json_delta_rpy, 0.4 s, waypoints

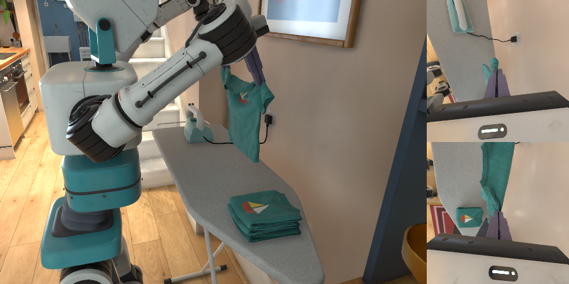R 494 -31 1259, 42 1 -91, 91 2 42, 2. L 489 246 1256, 42 1 -91, 91 2 42, 3. Base. Camera 85 -860 1434, 29 88 -38, 95 -30 2

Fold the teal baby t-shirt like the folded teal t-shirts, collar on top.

{"right": {"position": {"x": 1.1, "y": 0.1, "z": 0.0}, "rotation": {"roll": 0.0, "pitch": -0.1, "yaw": -0.1}, "grip": 0.00}, "left": {"position": {"x": 1.6, "y": 0.0, "z": -0.5}, "rotation": {"roll": 0.0, "pitch": -0.1, "yaw": 0.0}, "grip": 0.01}}
